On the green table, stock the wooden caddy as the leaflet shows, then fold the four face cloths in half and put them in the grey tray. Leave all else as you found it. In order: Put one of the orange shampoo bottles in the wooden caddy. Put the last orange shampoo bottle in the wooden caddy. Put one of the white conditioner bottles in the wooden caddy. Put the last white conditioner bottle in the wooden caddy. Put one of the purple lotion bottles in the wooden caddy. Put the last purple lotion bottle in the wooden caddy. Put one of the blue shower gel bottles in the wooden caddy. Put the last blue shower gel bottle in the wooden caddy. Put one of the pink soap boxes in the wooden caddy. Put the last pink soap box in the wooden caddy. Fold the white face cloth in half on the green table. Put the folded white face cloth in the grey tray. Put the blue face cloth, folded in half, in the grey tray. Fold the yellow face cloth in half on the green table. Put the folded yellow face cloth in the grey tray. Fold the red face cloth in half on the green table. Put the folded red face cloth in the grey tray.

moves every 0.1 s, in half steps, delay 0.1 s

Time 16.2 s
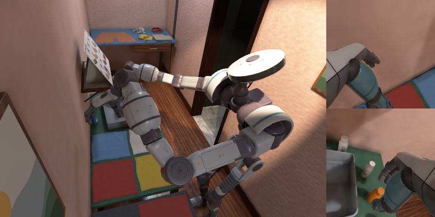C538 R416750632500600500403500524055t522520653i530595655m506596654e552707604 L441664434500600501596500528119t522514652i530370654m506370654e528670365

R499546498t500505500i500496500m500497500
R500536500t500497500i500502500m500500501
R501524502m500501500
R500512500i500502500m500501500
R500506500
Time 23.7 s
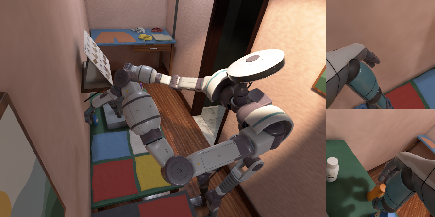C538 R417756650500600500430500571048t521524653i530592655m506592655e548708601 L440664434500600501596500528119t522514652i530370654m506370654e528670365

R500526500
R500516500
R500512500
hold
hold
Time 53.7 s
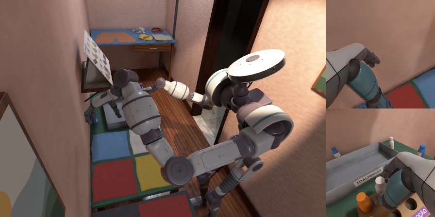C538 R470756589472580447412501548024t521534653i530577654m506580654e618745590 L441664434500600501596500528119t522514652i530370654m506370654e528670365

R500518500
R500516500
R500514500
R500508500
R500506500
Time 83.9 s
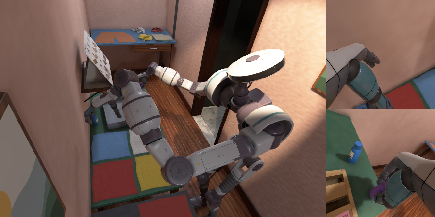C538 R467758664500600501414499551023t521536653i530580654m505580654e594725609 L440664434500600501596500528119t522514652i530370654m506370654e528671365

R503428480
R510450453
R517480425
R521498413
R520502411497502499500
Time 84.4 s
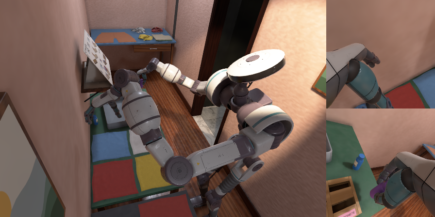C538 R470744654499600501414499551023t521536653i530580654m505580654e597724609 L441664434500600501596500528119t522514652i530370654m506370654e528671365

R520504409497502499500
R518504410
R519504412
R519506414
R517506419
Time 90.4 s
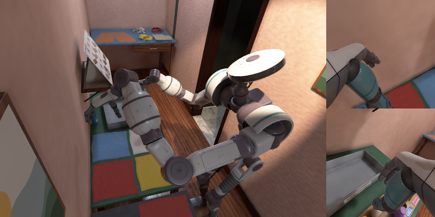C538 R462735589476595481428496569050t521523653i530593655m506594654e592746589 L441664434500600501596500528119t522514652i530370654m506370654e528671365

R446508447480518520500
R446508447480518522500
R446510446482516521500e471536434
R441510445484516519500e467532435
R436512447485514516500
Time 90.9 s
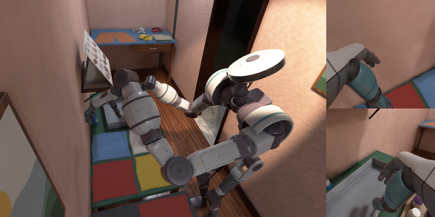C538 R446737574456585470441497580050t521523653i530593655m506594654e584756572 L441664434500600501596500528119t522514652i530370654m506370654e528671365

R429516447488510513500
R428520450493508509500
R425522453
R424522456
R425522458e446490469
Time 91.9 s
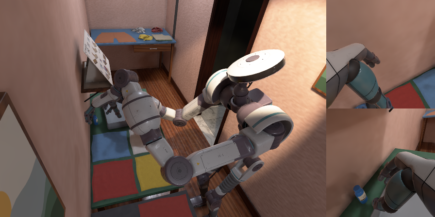C538 R405747547445577467448500585050t521523653i530593655m506594654e553756545 L441664434500600501596500528119t522514652i530370654m506370654e528671365

R458512479e471490479
R468512484e479492482
R479506489e485494488
R488504492
R497504497
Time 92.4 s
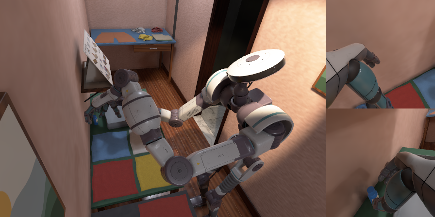C538 R396750542445577467448500585050t521523653i530593655m506594654e547754541 L441664434500600501596500528119t522514652i530370654m506370654e528671365

hold
hold
hold
Re501496515
Re502488540
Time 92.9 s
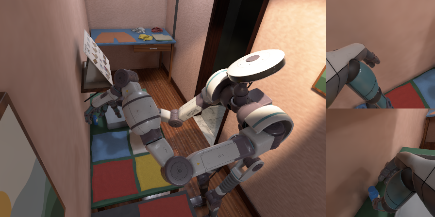C538 R395750542445577467448499585050t521523653i530593655m506594654e547754541 L441664434500600501596500528119t522514652i530370654m506370654e528671365

Re503480559
Re502476563
Re500474564
R500500500e500472562
Re499468560
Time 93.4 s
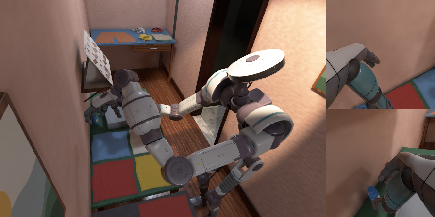C538 R395750542445577467448499586050t521523653i530593655m506594654e547749555 L441664434500600501596500528119t522514652i530370654m506370654e528671365

Re498472548
hold
R500502500
hold
hold
hold
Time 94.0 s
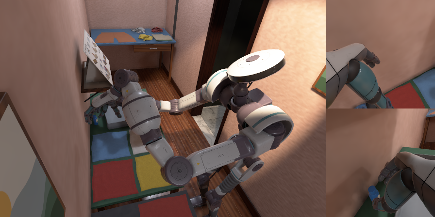C538 R395750542445577467448499585050t521523653i530593655m506594654e547744564 L441664434500600501596500528119t522514652i530370654m506370654e528671365

R497502499
R495508498
R489516493
R483522489
R480528486
R482532487
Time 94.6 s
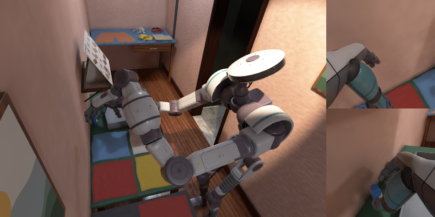C538 R392754540445577467448500585050t521523653i530593655m506594654e546744562 L441664434500600501596500528119t522514652i530370654m506370654e528671365

R485532488
R488528492e495500491
R492524495
R496518500
R497514499
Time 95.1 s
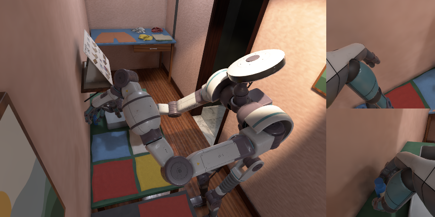C538 R389762538445577467448499585050t521523653i530593655m506594654e544745558 L441664434500600501596500528119t522514652i530370654m506370654e528671365

R497508499
hold
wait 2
Rt501504500i500496500m500496500
Rt501506500i500495500m500495500
Ri500494500m500495500
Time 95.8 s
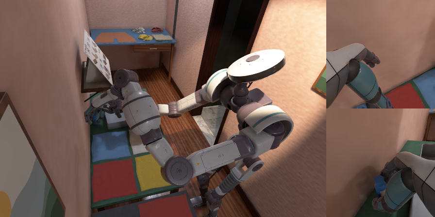C538 R388763538445577467448499585048t521524653i530592655m506593654e544745557 L441664434500600501596500528119t522514652i530370654m506370654e528671365

Rt500504500i500494500m500495500
Rt500503500i500494500m500495500
Rt500503500i500494500m500495500
Rt500503500i500494500m500495500
Rt500504500i500494500m500495500
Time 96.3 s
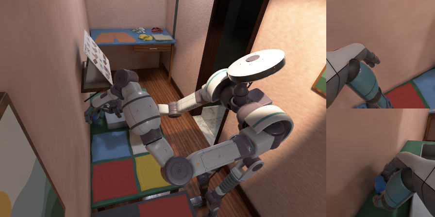C538 R388763538445577467448499585032t522530653i530582655m506584655e544745557 L441664434500600501596500528119t522514652i530370654m506370654e528671365

Rt500504500i500494500m500495500
Rt499500500i500498500m500499500
Rt500505499i500496499m500498499
Rt501511497i499493497m500497498
Rt501515496i499492497m500496498
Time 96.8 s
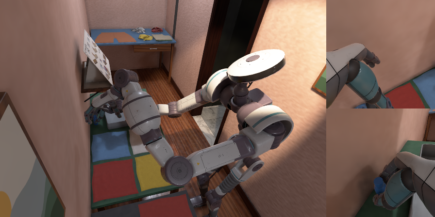C538 R388763538445577467448499585027t521532653i530577655m506581655e544745557 L441664434500600501596500528119t522514652i530370654m506370654e528671365

hold
Rt501514497i500490497m501494498
hold
hold
R501494502498500501500
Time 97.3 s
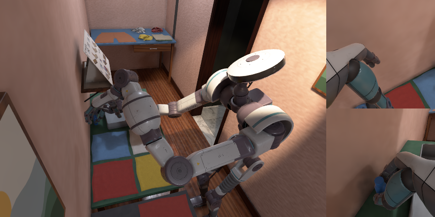C538 R388763538445577467448499585024t522534653i530577654m506580654e544745557 L441664434500600501596500528119t522514652i530370654m506370654e528671365

R503488501
R503476503499500503500
R506464504498500505500
R512450508495500510500
R519444512492500514500
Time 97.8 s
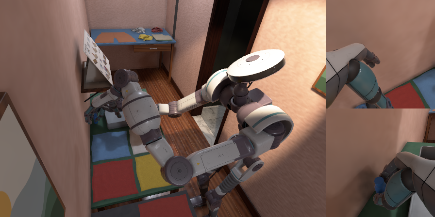C538 R389758538443575466448500585024t522534653i530577654m506580654e544745559 L440664434500600501596500528119t522514652i530370654m506370654e528671365

R532444518490500514500e537508531
R544448526490500514500e549510539
R557466534493500509500e557508545
R565484538e560506548
R568492541500500500500
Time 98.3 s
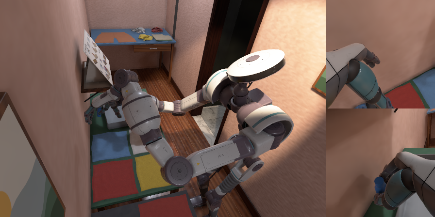C538 R399744544435565461448500586024t522534653i530577654m506580654e555748567 L441664434500600501596500528119t522514652i530370654m506370654e528671365

R567496543503500497500
R562492547502498495500
R558490553502498493500e551480558
R550486560504496492500
R541482566505496492500
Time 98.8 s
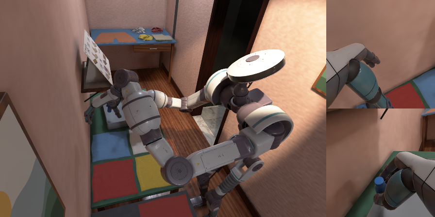C538 R416742556437567462448500585024t522534653i530577654m506580654e571747580 L441664434500600501596500528119t522514652i530370654m506370654e528671365

R534480568507496489500
R530478570507496489500
R527476573507494491500e523452557
R527476573507494489500e523450556
R529474572507496489500e523452549
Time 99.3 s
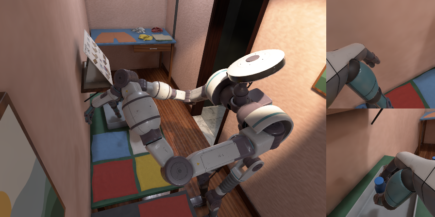C538 R426737575444574464445499583024t522534653i530577654m506580654e579736595 L440664434500600501596500528119t522514652i530370654m506370654e528671365

R529476572505496492500e525456544
R531484572505492492500
R535492570504488492500
R539500571501484497500
R544510567498478501500
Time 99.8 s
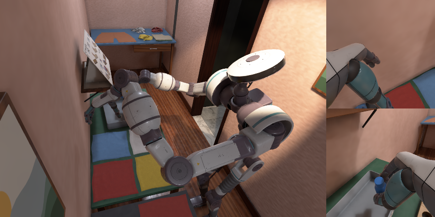C538 R436732596453580463438500578024t522534653i530577654m506580654e590724608 L440664434500600501596500528119t522514652i530370654m506370654e528671365

R547518564496474501500
R546522560495474504500
R545524558493474505500
R546526555493472505500
R547528551494474507500
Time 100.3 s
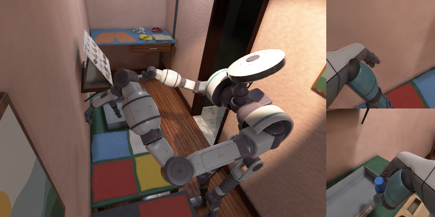C538 R447737611461578451422501563024t522534653i530577654m506580654e601723611 L441664434500600501596500528119t522514652i530370654m506370654e528671365

R548532542494478507500
R544536522495484504500
R538536505498492501500
R530534495
R523526492
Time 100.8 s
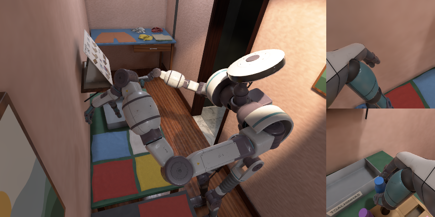C538 R460746619467574442412499548024t522534653i530577654m506580654e610727608 L441664434500600501596500528119t522514652i530370654m506370654e528671365

R514518493
R509510495
hold
R500502500
hold
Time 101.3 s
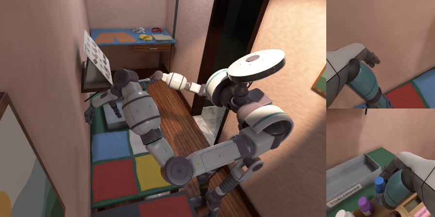C538 R463750617467574442412500548024t522534653i530577654m506580654e614729606 L441664434500600501596500528119t522514652i530370654m506370654e528671365

Rt502514497i500491498m500495499
hold
hold
R500502500
R499504498501500497500
R499506498502500495500
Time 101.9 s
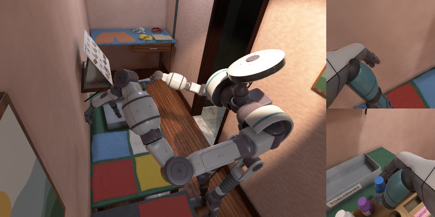C538 R463750617468575442412500548024t522534653i530577655m506580655e614729606 L441664434500600501596500528119t522514652i530370654m506370654e528671365

R497506499504500492500
R498506501
R497506499502500495500
R497510499502500495500
R497512499502500495500
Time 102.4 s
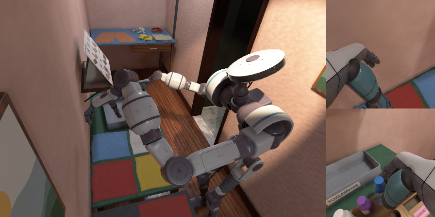C538 R463752617471577443413503548024t522534653i530577655m506580655e612727608 L441664434500600501596500528119t522514652i530370654m506370654e528671365

R500518500
R500518500
R500518500
R500518500
R502520499
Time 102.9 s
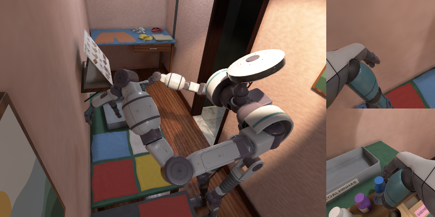C538 R463756617473578444413505548024t523534653i531577655m506580655e611727608 L441664434500600501596500528119t522514652i530370654m506370654e528671365

R500516500
R500514500
R500510500
R500506500
hold
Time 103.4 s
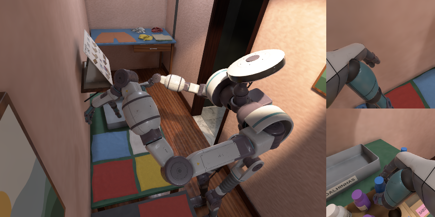C538 R463761617473578444413505548024t522534653i530577655m506580655e611728607 L441664434500600501596500528119t522514652i530370654m506370654e528671365

hold
hold
Rt501507498i500495498m500497499
Rt499500500i500500501m500500501
Rt500499500i500501500m500501500
Ri500501500
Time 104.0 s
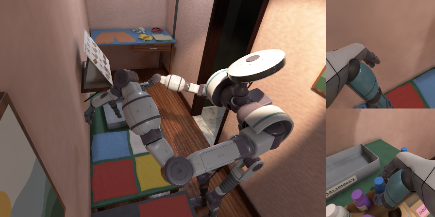C538 R463761617473579444413504548027t522532653i531578656m506580655e611728607 L441664434500600501596500528119t522514652i530370654m506370654e528671365

Rm500502500
Rt500499500i500502500m500503501
Rt500496500i500505500m500507501
Rt499492500i500511500m499512501
Rt499491499i499511499m499515500
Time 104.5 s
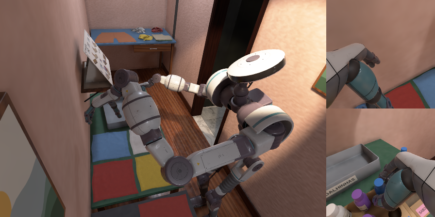C538 R463761617473579444413504548033t522529653i531582655m506582654e611728607 L441664434500600501596500528119t522514652i530370654m506370654e528671365

Rt500496500m499514500
Rt500500501m499510501
Rt500502500i500501500m499507501
Rt500502500
Rm500504502
Rm500503502
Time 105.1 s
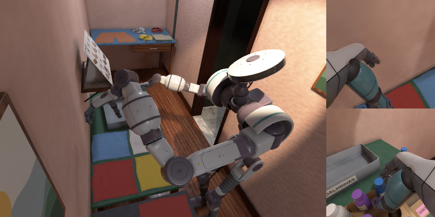C538 R463761617473579444413504549048t522525653i530591654m506595654e612728607 L441664434500600501596500528119t522514652i530370654m506370654e528671365

Rm500502502
R500504500m499501502
R500500500
R500492500m499501501
R501476502m500500501
R501456504m500498500e502478516
R502436506m501497499
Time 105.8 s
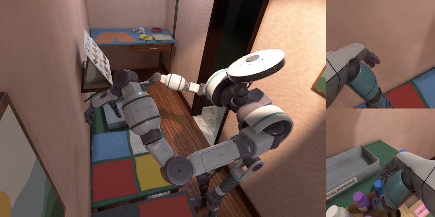C538 R463757617473578444413505549048t522525653i530591654m505595656e612728608 L440664434500600501596500528119t522514652i530370654m506370654e528671365

R505420507
R493424515508498497500m500498499
R471448530518500491500
R451472542525500487500
R444492544529500485500
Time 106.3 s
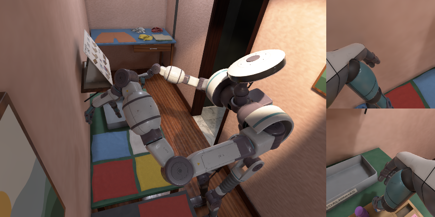C538 R460740622476584451413504549046t522525653i530591654m506591654e608718614 L441664434500600501596500528119t522514652i530370654m506370654e528671365

R444502544530500484500
R446502544533502486500
R446502544533502486500
R445504542531502486500e433412521
R443504542531502486500e429406516
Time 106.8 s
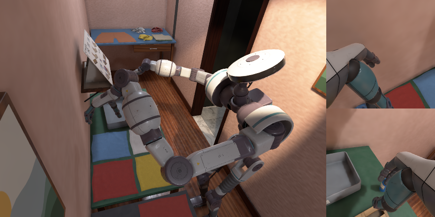C538 R445741636489597477414503550046t522525653i530591654m506591654e590698622 L441664434500600501596500528119t522514652i530370654m506370654e528671365

R447508541531500486500e429402509
R457512533526500490500
R473520521517500494500
R487528511509500497500
R491532510506502500500
